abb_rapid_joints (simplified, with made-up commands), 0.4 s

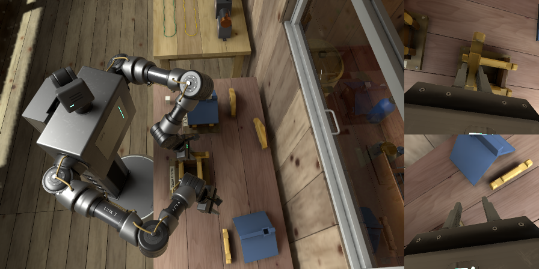R joints 90 17 -102 100 -72 -35 -11, 612 -114 117, 55 1 -84, 2 -100 0, 47. L joints 111 -7 -121 127 -72 -15 60, 433 80 141, 40 14 -91, 33 -94 0, 22. Torso joints 763. Base. Camera 617 -417 1428, -12 43 -90, 96 29 1
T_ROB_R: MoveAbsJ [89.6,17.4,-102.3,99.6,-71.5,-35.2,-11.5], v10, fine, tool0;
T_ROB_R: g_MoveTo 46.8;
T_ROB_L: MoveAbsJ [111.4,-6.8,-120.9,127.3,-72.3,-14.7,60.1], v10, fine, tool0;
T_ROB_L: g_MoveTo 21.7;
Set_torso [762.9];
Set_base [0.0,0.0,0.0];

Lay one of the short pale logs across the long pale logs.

T_ROB_R: MoveAbsJ [95.4,10.2,-114.3,92.0,-72.2,-28.7,10.1], v150, fine, tool0;
T_ROB_L: MoveAbsJ [108.5,-10.8,-122.1,126.7,-73.0,-16.2,65.6], v80, fine, tool0;
T_ROB_L: g_MoveTo 0.0;
Set_torso [761.8];
